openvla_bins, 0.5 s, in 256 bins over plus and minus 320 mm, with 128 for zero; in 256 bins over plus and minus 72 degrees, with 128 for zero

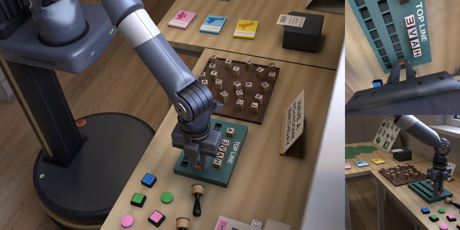R 67 123 1027, 11 69 72, 92 21 -33, 17. Base. Camera 869, -10 -69 -72

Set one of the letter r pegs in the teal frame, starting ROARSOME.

128 128 128 128 129 128 64 128 128 128
